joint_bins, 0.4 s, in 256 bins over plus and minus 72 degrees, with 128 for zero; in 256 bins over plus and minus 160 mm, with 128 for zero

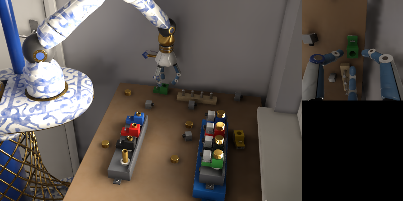R joints -11 46 9 94 -10 41 -14, 539 151 883, 0 0 -100, 78 63 0, 53, tips 0 -34 146, 30 17 146, -30 17 146. Torso joints 586. Base. Camera 301 -1218 1758, 10 81 -58, 99 -13 0

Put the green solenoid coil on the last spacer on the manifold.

127 133 127 128 127 123 129 95 128 128 128 128 128 128 128 128 128 128 128 128 128
